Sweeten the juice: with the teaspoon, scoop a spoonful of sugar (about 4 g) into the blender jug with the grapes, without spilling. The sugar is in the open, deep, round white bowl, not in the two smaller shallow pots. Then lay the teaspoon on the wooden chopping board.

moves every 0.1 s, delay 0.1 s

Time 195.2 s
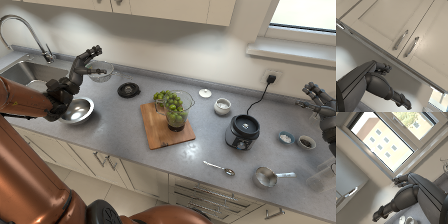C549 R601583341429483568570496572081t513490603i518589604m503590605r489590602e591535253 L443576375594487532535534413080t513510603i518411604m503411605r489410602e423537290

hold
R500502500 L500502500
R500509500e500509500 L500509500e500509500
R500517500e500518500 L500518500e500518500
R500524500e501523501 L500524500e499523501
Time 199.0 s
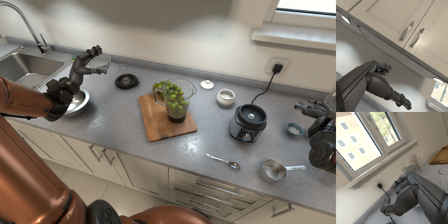C549 R610596346476518595597503524015t514519590i514557591m505537563r491534556e584530252 L444576375594487532535534413080t513510603i518411604m503411605r489410602e423537290

R506513500490516499500t500503499i500496499m500500499r500500499
R506512499490516500500t500502500i500499500m500500499r501500500
R504512498490516500500t500503499i500497499r500500499
R502513496490516501500t500501501i500502501m500500501r500500501
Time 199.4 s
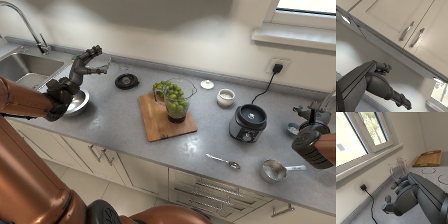C549 R613602346498532595600504500011t514522590i515555591m505537562r492534555e580529256 L444576375594487532535534413080t513510603i518411604m503411605r489410602e423537290

R500513493490515503500m500500501
R498513490490515504500
R497513489491516504500
R497513489491516504500
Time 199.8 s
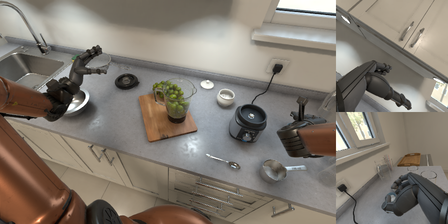C549 R613609342517546587597506477011t514523591i515557592m505537563r492534556e575528260 L444576375594487532535534413080t513510603i518411604m503411605r489410602e423537290

R496513489491516505500
R496513489491516505500
R496513489491516505500
R495513489492516505500
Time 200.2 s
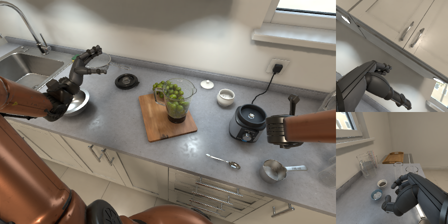C549 R612615337533559573588508454011t514523591i515557592m505537563r492534556e570529265 L444576375594487532535534413080t513510603i518411604m503411605r489410602e423537290

R491513489492516506500
R488514489493516507500
R485514489494515508500
R483513489494515509500
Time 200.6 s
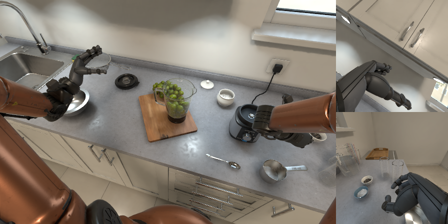C549 R609621332543570557574509433011t514523591i515557592m505537563r492534556e567531271 L444576375594487532535534413080t513510603i518411604m503411605r489410602e423537290

R482513489494516509500
R482514489494516509500
R482513489494515509500
R481513489495515509500
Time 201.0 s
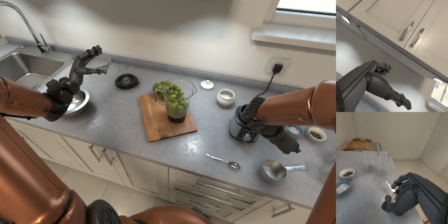C549 R601627327544580540555511417011t514523591i515557592m505537563r492534556e566534276 L444576375594487532535534413080t513510603i518411604m503411605r489410602e423537290

R480513490496516509500
R479514493496516509500
R477514496497515509500
R473514498498515510500
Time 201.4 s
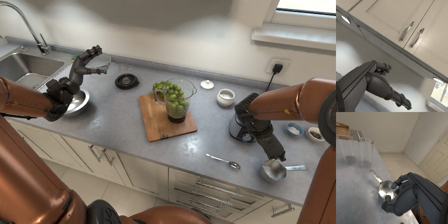C549 R591634322540588525532511406011t514523591i515557592m505537563r492534556e565538281 L444576375594487532535534413080t513510603i518411604m503411605r489410602e423537290

R472514499499515510500
R471514500500515510500
R471513501500516511500
R471514501500516511500
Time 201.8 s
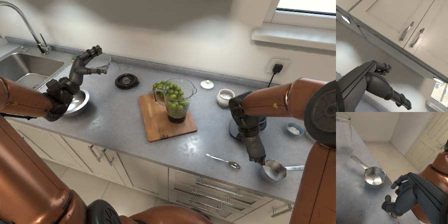C549 R578640322531594515508513401011t514523591i515557592m505537563r492534556e566542285 L444576375594487532535534413080t513510603i518411604m503411605r489410602e423537290

R471514501500515510500e511513508
R470515502501515510500e518515506
R471515504501515510500e521517506
R472515506502515510500e521519506
